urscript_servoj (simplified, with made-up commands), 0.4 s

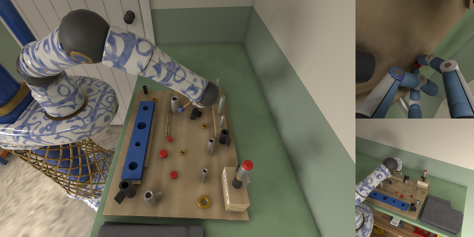R joints 29 58 33 86 22 53 -119, 572 109 870, -5 71 -70, -8 69 72, 26, tips 0 28 103, 12 8 146, -17 11 147. Torso joints 536. Base. Camera 532 -466 1402, -6 64 -76, 100 4 -4
servoj([0.5048, 1.0188, 0.5676, 1.5060, 0.3825, 0.9191, -2.0734])
rq_move(208)
set_thumb([0.000, 0.028, 0.103])
set_index([0.012, 0.008, 0.146])
set_middle([-0.017, 0.011, 0.147])
set_torso([0.536])
set_base([0.000, 0.000, 0.0000])

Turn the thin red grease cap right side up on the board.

servoj([0.5042, 1.0188, 0.5677, 1.5072, 0.3826, 0.9165, -2.0735])
rq_move(198)
set_thumb([0.000, 0.028, 0.102])
set_index([0.016, 0.009, 0.146])
set_middle([-0.022, 0.012, 0.147])
set_base([0.000, 0.000, 0.0001])
